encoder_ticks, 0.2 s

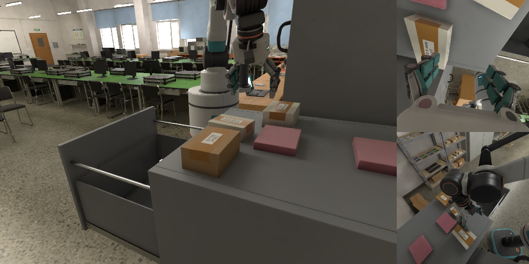R joints 14 32 116 11 107 33, 618 -102 419, -24 25 -94, -71 -70 0, 104. Torso joints 455. Camera 1213 -449 569, -89 26 -38, 29 96 -3
2211,2410,3365,2175,3267,2422,104,455

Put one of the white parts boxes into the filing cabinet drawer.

2184,2433,3351,2185,3261,2456,104,455
